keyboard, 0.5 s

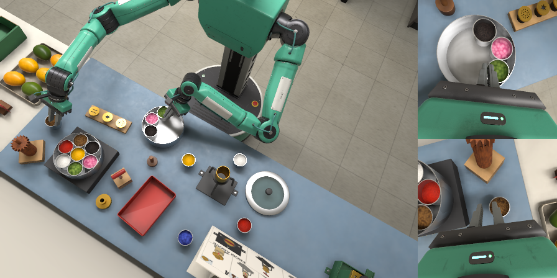R -537 1117 520, -33 85 -41, -83 -5 56, 22. L -84 1137 570, -47 85 -25, -57 -6 82, 3. Base. Camera 1194, 8 92 38, 100 -9 0

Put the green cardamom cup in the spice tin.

L> f6 s1 z15
